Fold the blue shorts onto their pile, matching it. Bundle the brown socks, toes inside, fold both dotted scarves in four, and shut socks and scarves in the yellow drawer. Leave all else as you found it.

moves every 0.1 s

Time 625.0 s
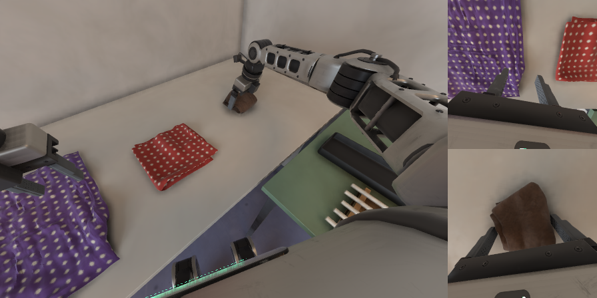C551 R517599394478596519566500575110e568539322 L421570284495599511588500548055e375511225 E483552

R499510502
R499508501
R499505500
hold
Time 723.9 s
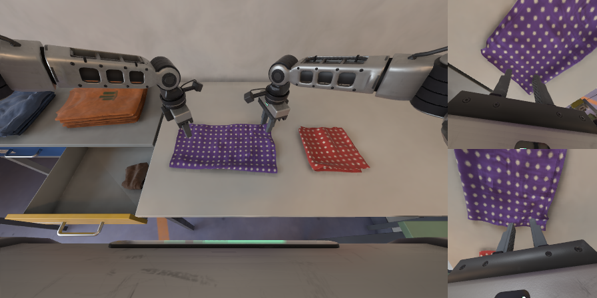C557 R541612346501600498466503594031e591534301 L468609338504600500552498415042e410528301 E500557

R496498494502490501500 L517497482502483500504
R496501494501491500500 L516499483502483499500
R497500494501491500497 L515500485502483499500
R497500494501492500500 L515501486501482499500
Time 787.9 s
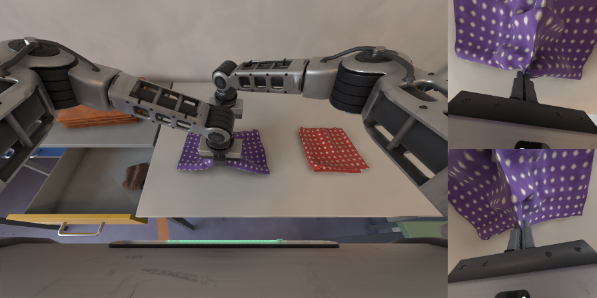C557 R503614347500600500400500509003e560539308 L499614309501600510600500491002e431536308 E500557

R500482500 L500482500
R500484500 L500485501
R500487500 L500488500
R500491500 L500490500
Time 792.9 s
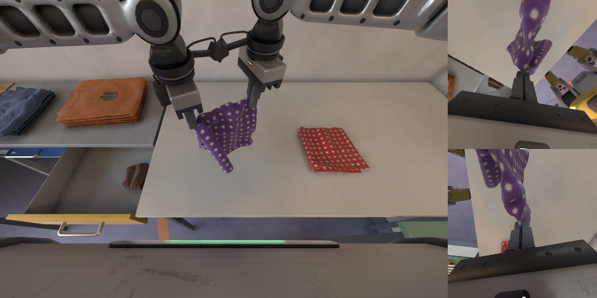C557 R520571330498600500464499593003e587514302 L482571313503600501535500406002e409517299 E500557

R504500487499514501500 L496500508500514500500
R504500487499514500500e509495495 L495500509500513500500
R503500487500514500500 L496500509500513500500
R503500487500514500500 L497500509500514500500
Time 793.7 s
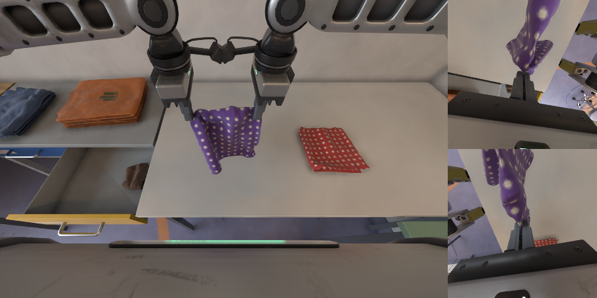C557 R522571320497600500498500600003e593512299 L479571320503600501501500400002e408518299 E500557

hold
R500500499
hold
hold
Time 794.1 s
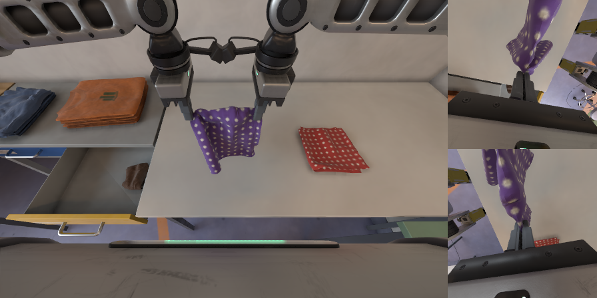C557 R522571320497600500500500600003e593512299 L479571320503600500500500400002e408518299 E500557

hold
hold
hold
hold
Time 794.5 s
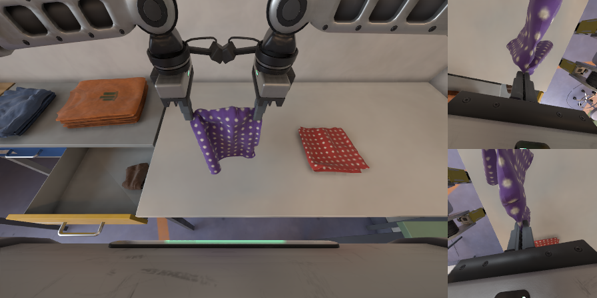C557 R522571320497600500499500600003e593512299 L479571320503600500500500400002e408518299 E500557

L500500500500501500500
hold
hold
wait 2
B499500496
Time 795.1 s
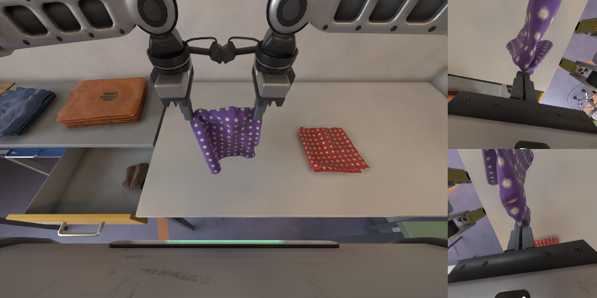C557 R522571320497600500499500600003e593512299 L479572320503600500500500400002e408518299 E500557

B497500489
B495500481
B493500475
B491500468
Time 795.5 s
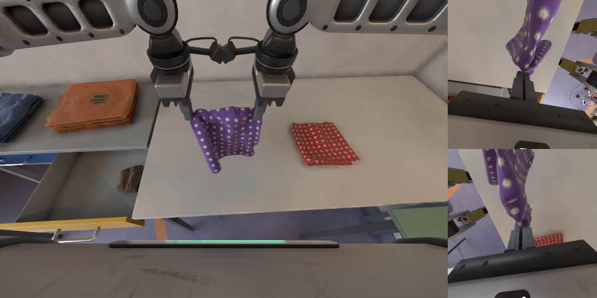C557 R522571320497600500499500600003e593512299 L479572320503600500500500400002e408518299 E500557

B489500462
R501500499500501500500 L501499500 B487501456
B486501450
B485501444
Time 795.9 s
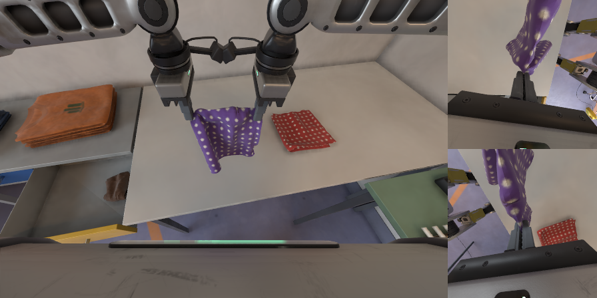C557 R522571320497600500500500600003e592512301 L480571320503600500500500400002e407518298 E500557

B484501440
B482501435
L500500500 B480501431
B479501427
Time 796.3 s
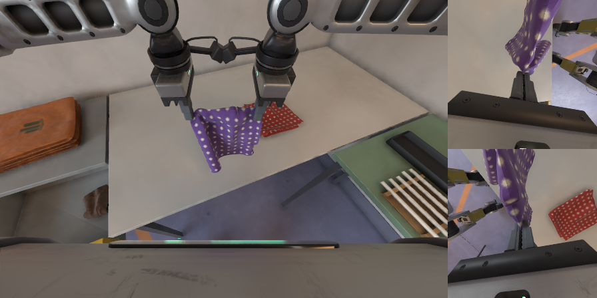C557 R522571320497600500500500600003e591512302 L480571320503600500500500400002e406518298 E500557

B479502423
B478502420
R500500500 B478502418
B477501417
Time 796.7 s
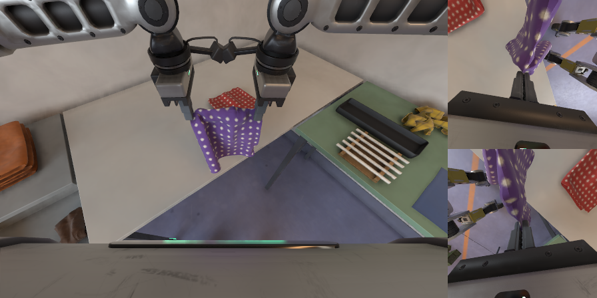C557 R522571320496600500500500600003e591512303 L480571320503600500500500400002e406518298 E500557

B477502416
B476502416
R500499500 L500500500 B476502415
B477502416
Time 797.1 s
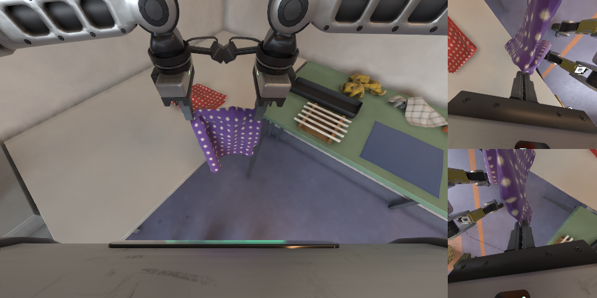C557 R523571320497600500500500600003e591513303 L480571320503600500500500400002e406518298 E500557

B477502417
B478501419
B478501422
B479502425
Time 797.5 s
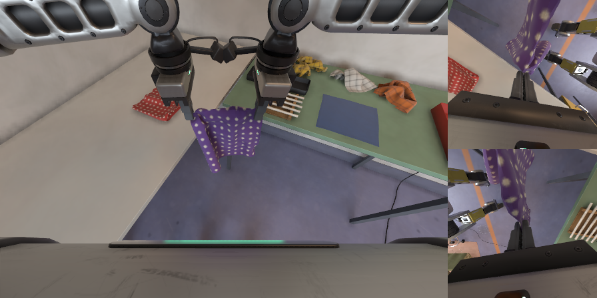C557 R523571320496600500500500600003e591512302 L480571320503600500500500400002e406518298 E500557

B480502428
B481501431
B482501436
R500500500 B484501441
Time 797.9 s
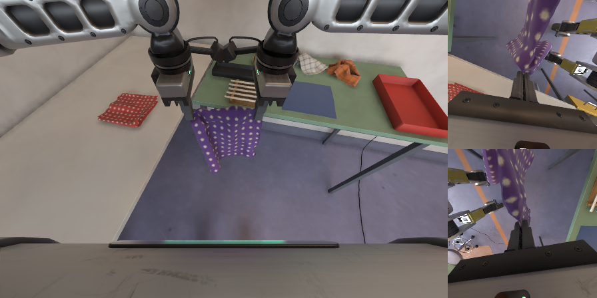C557 R523571320496600500500500600003e591512301 L480571320503600500500500400002e407518298 E500557

B486501446
L499500500 B487500452
L499500500 B488500458
B490500464
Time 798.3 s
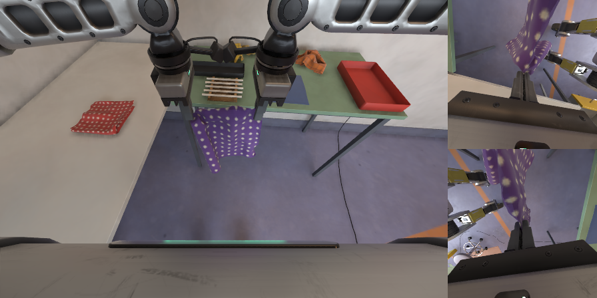C557 R522571320496600500500500600003e593512299 L480571320503600500500500400002e408518299 E500557

R499500500 B492501470
B494500477
B495500484
R499500500 L499500500 B497500491
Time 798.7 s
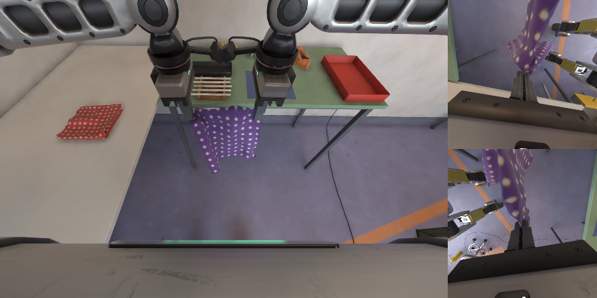C557 R522571320497600500500500600003e593512299 L479571320503600500500500400002e408518299 E500557

B498500497
B493500500
B484500500
B474500500
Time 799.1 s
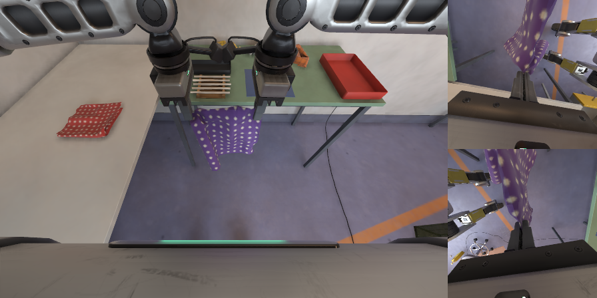C557 R522571320497600500500500600003e593512300 L479572320503600500500500400002e408518300 E500557

B465500500
B456500500
B449500500
B443500500
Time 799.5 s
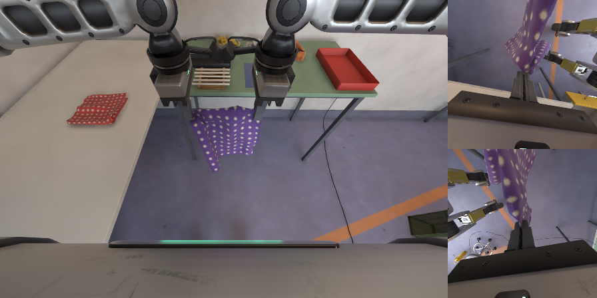C557 R522571320497600500500500600003e593512302 L479571320503600500500500400002e408518302 E500557

B438500500
B435500500
B432500500
B431500500
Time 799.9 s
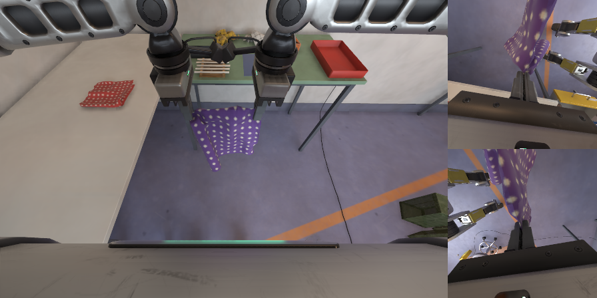C557 R522571320497600500500500600003e593512303 L479571320503600500500500400002e408518303 E500557

B431500500
B433500500
B436500500
B440500500
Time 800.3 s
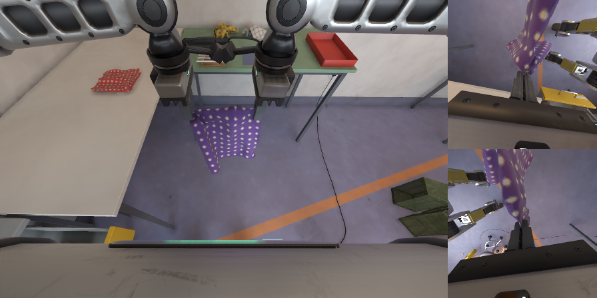C557 R522571320497600500500500600003e593512302 L479571320503600500500500400002e408519303 E500557

B445500500
B452500500
B460500499
B468500499
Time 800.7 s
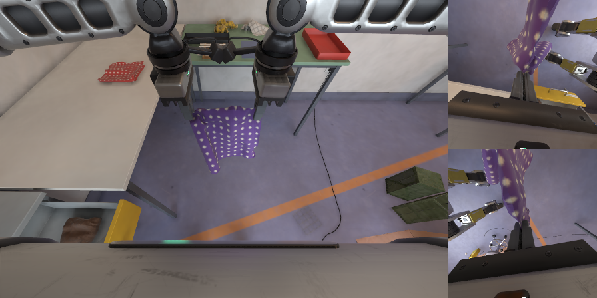C557 R522571320497600500500500600003e593512301 L479571320503600500500500400002e408519301 E500557

B477500500
B487500501
hold
B500500504
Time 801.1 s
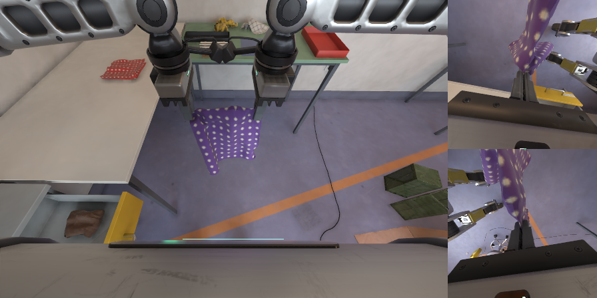C557 R522571320497600500500500600003e593512299 L479571320503600500500500400002e408518299 E500557

B500500511
B500500518
B500500525
B500500532
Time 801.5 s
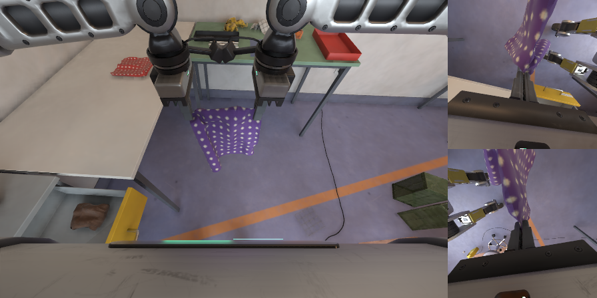C557 R522571320497600500500500600003e593512299 L479571320503600500500500400002e408518299 E500557

B499500538
R499500500 L499500499 B499500544
B500500550
R499500500500499500500 B500500555
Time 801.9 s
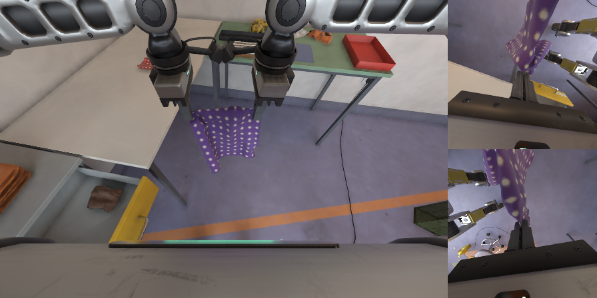C557 R522571320497600500500500600003e594512297 L479571320503600500500500400002e410519301 E500557

L500500501500499500500 B500500560
B500500565
B500500570
B500500573
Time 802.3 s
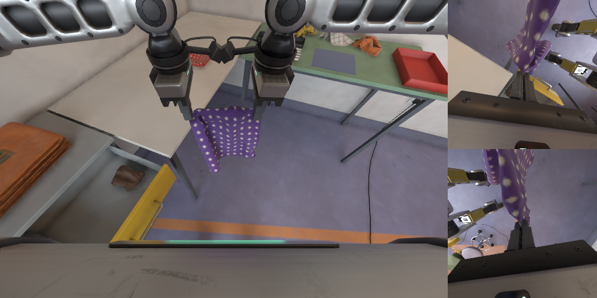C557 R522571320497600500499500600003e595512296 L479571320503600500500500400002e410518302 E500557

B500500576
L499500499 B500500579
B500500582
B500500583
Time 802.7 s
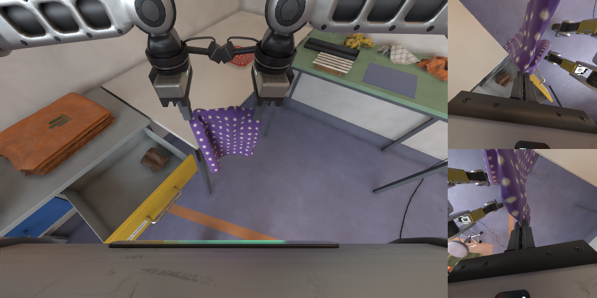C557 R522571320497600500499500600003e595512296 L479571320503600500500500400002e410519302 E500557

B500500584
R500500500 B500500585
B500500585
B500500584
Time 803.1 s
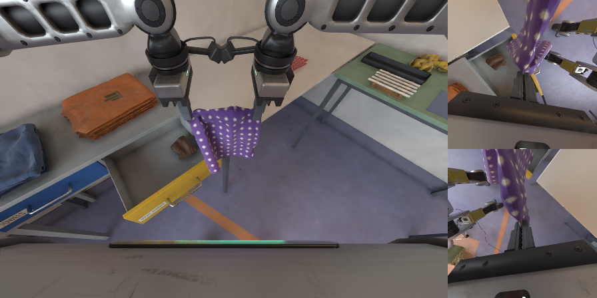C557 R522571320497600500499500600003e593512299 L479571320503600500500500400002e408519299 E500557

B500500583
B500500581
B500500579
B500500576
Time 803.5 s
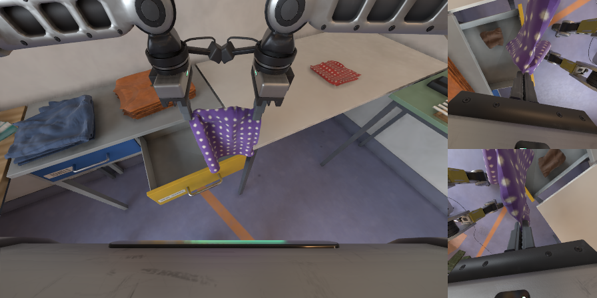C557 R522571320497600500499500600003e595512296 L479571320503600500500500400002e410519301 E500557

B500500572
B500500568
L501500500 B500500564
B500500560
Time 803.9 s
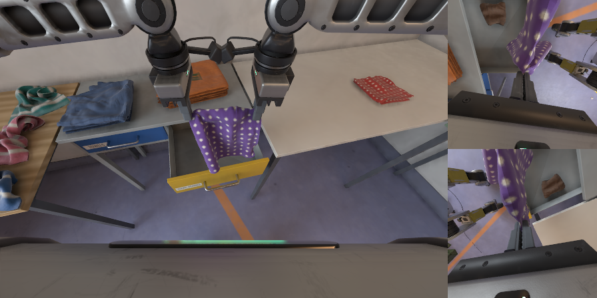C557 R522571320497600500499500600003e594512297 L479571320503600500500500400002e410519301 E500557

B500500555
B500500549
B500500543
R501500500 B500500536
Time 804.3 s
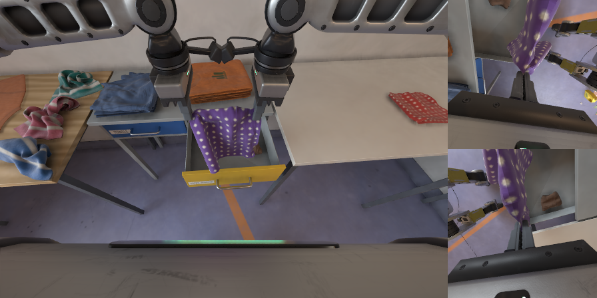C557 R522571320497600500499500600003e594512298 L479571320503600500500500400002e409519300 E500557

B500500530
B500500523
L501500500 B500500517
R501500500 B500500510
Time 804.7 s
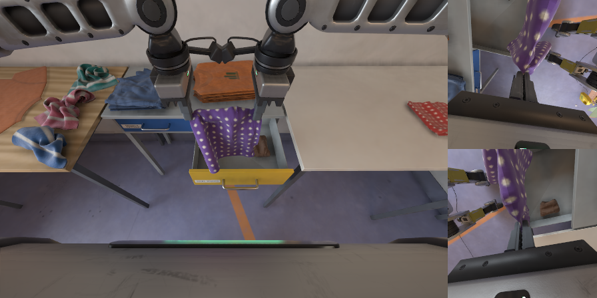C557 R522571320497600500499500600003e593513299 L479571320503600500500500400002e408519299 E500557

hold
hold
hold
hold
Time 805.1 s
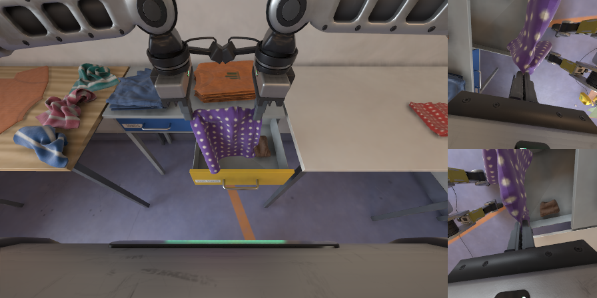C557 R522571320497600500499500600003e593513299 L479572320503600500500500400002e408519299 E500557

hold
hold
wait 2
R500501496499500500500 L500501496499500500500
R500502492498500500500 L500502492498500500500
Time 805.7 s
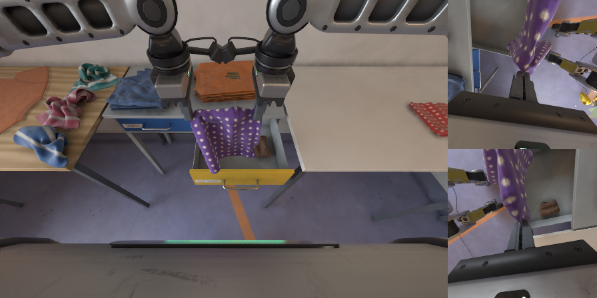C557 R522572319497600499499501600003e593513299 L479572319503600500500500400002e408519299 E500557

R501503487496500500500 L501503487496500500500
R501503483495500500500 L501504483495500500500
R501504480494500500500 L502505480494500500500
R501505478494500500500 L501505478494500500500
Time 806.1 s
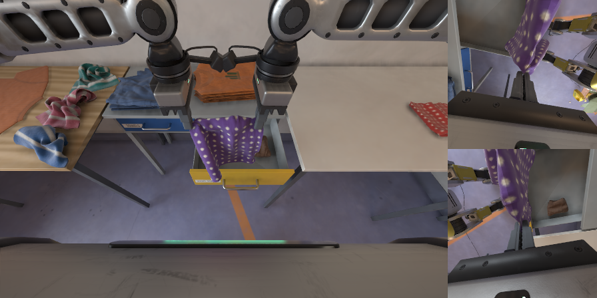C557 R523573313497600493500507600003e594514298 L480573313503600493500493400002e408520299 E500557

R501506477494500500500 L501505477493501500500
R501505477493500500500 L501505477493500500500
R500505477493500500500 L502505477493500500500
R500505477493500500500 L502505478494500500500
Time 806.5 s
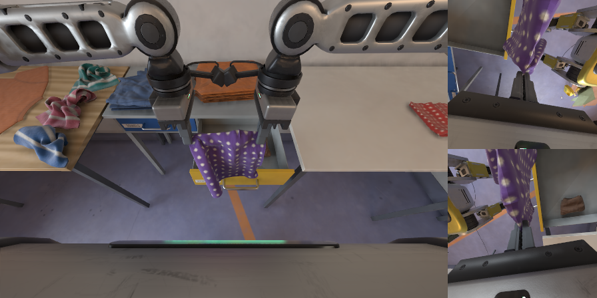C557 R523575304497599484500516599003e595516298 L480575304503599484500484401002e407522299 E500557

R501505480494500500500e502501499 L502504480494500500500
R501504483495500500500 L501503484495500500500
R501502488497500500500 L500502488496501500500
R501502491497500500500 L500502492
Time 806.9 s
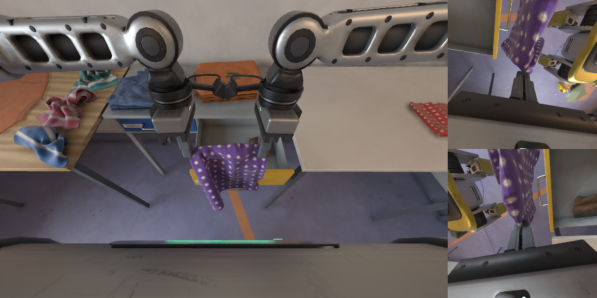C557 R523577295497597476500524597003e596517298 L481577295503597476499476403002e407524299 E500557

L500501496499500500500
hold
L500500500
hold
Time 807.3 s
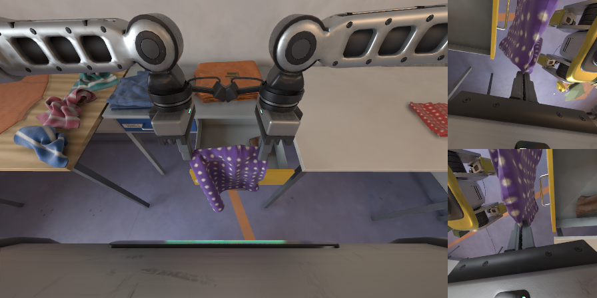C557 R523577294497597475500525597003e596518298 L481577294503597475499475403002e407525299 E500557

hold
hold
R500504500e500503500 L500504500e500500500
R500511500e500510500 L500511500e500507500
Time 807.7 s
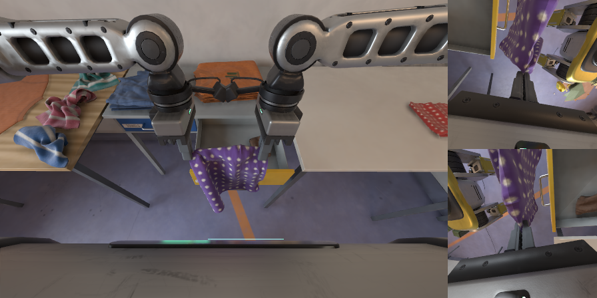C557 R523578294497597475500525597003e596518298 L481578294503597475500475403002e407524299 E500557

R500518500e500517500 L500518500e500516500
R499524500e499522500 L500524500e500522500
R499525500e500524500 L500525500e500524500
R500523500e500523500 L500523500e500523500
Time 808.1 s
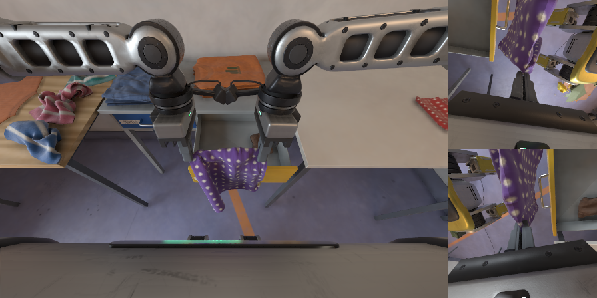C557 R523579294497597475500525597003e596518298 L481579294503597475499475403002e407524299 E500557

R500522500e501522500 L500522500e500522500
R500519500e500519500 L500519500e500519500
R500518500e500519500 L500519500e500519500
R500518500e500519500 L500518500e500518500
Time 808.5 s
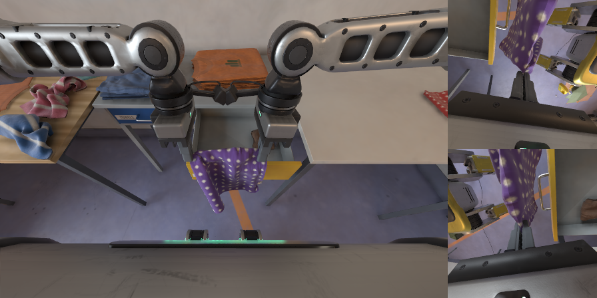C557 R523579294497597475500525597003e596518298 L481579294503597475499475403002e407525299 E500557

R500518500e500518500 L500517500e500518500
R500517500e500517500 L500517500e500517500
R500515500e500516500 L500515500e500516500
R500510500e500513499 L500510500e500513500
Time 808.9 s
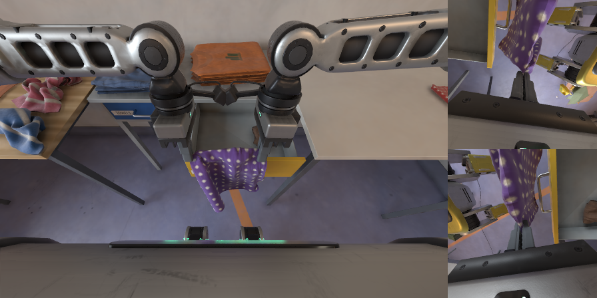C557 R523579294497597475500525597003e596518298 L481579294503597475499475403002e407525299 E500557

Re501506499
hold
hold
L500501500
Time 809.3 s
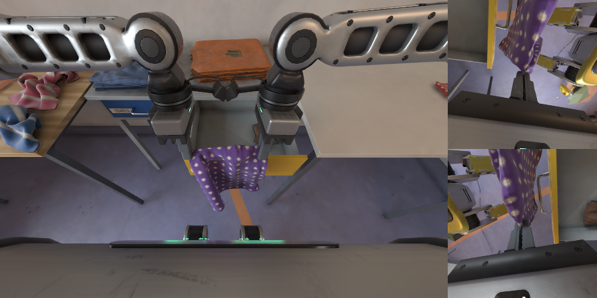C557 R523577294497597475500525597003e596517298 L481577294503597475499475403002e407523299 E500557

hold
hold
hold
hold
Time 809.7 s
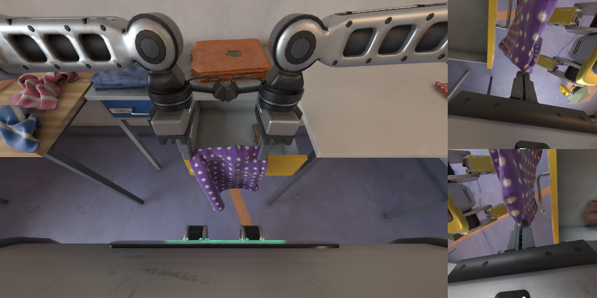C557 R523577294497597475500525597003e596517298 L481577294503597475499475403002e407523299 E500557

R500501504501500500500 L500501504
R500502508 L500503509
R500505515 L500505515501500500500
R501507520501500500500 L500506520
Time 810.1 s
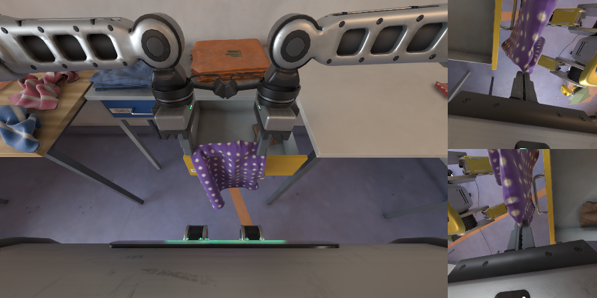C557 R523579299497597476500524597003e596518298 L481579299503597476499476403002e408524299 E500557

R501508523502500500500 L500508523502500500500
R501509524502500500500 L501510524502500500500
R500510524502500500500 L500511524502500500500
R500511524502500500500 L500511524502500500500
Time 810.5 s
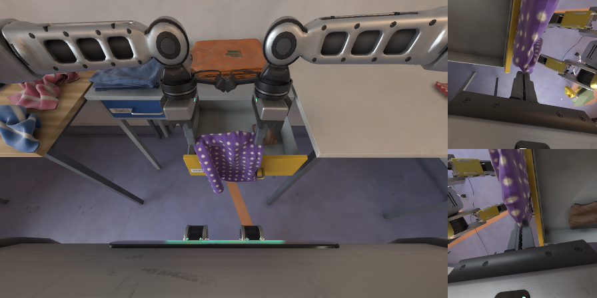C557 R523583309497598478500522598003e594520299 L481583309503598478499478402002e410526300 E500557

R500512524503500499500 L500512524502500500500
R500513523503500499500 L500512524503500500500
R500513523503500500500 L500513523503500500500
R500514522503500501500e494502503 L500514522504500500500
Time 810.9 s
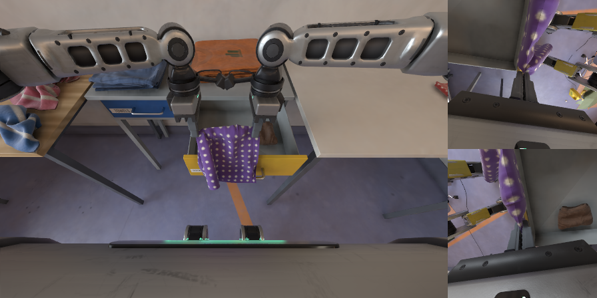C557 R524588319497598482501518598003e591523301 L481588320503598482499482402002e412529302 E500557

R500515522504500500500e494504503 L501516522504500500500e507504503
R500515522505500500500e494507503 L500516522504500500500e507503503
R500517521504500500500e494508503 L500517521504500500500e507503503
R501519520504500500500e494508504 L500518520504500500500e506508502
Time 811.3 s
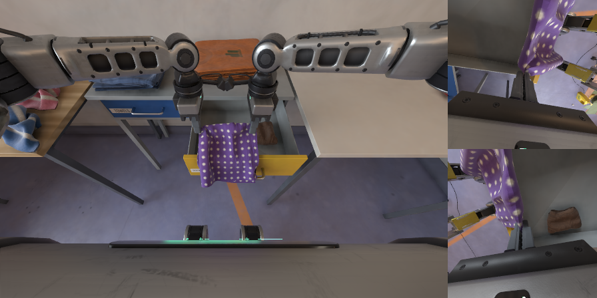C557 R524595329497599488500512599003e588525303 L481596329503599487499488401002e415531303 E500557

R500516518504500500500 L500516518504499500500e506508502
R500514515503500500500 L500514515503500500500e506506502
R500510510502500500500 L500511510502500500500
R500507507 L500507507
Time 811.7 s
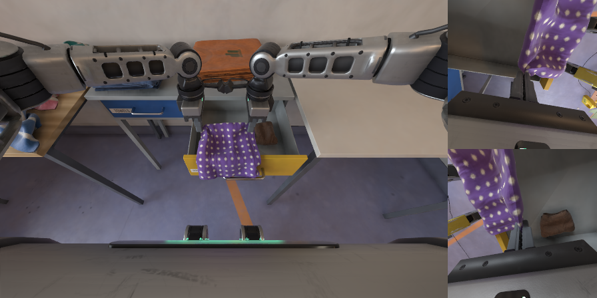C557 R524601334497600491501509600003e586528304 L481601334503600491499491400002e418533304 E500557

R500503504501500500500 L500503503
L500501501501500500500
R500500500
L500500500
